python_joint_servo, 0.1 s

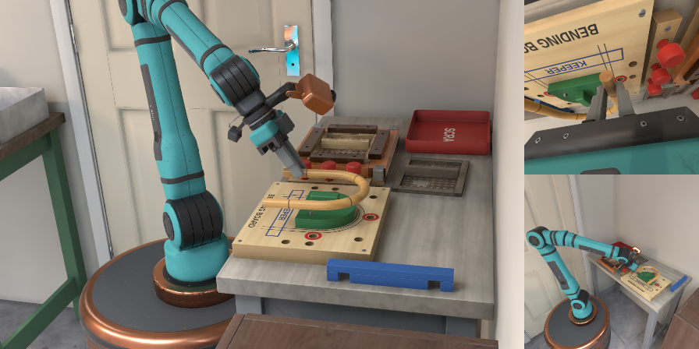R joints 35 -22 128 30 53 -60, 476 -183 62, 54 11 -84, -20 98 0, 17. Camera 1065 -1376 608, -46 80 -38, 88 47 -7
arm.servo_j([0.611, -0.380, 2.232, 0.515, 0.933, -1.047])
arm.gripper.move(0.017)

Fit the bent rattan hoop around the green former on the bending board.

arm.servo_j([0.622, -0.383, 2.261, 0.520, 0.918, -1.070])
arm.gripper.move(0.000)
